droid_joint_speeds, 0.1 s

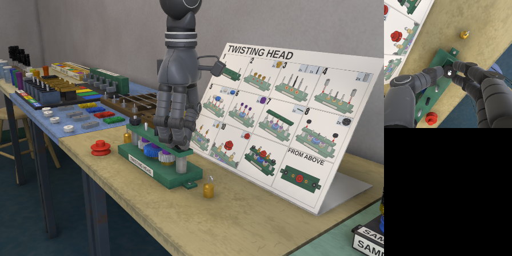R joints 127 25 -119 122 -63 22 -33, 620 -67 97, 0 -1 -100, -80 -60 1, 16, tips 0 -20 176, 15 19 177, -15 19 177. Torso joints 466. Base. Camera 316 -657 334, 46 83 -31, 88 -48 0

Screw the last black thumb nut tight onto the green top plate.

[-0.11, 0.05, 0.12, 0.01, -0.12, -0.06, 1.81, 0.99, 0.000, 0.000, 0.000, 0.000, 0.000, 0.000, 0.000, 0.000, 0.000, 0.012, 0.000, 0.000, 0.00]
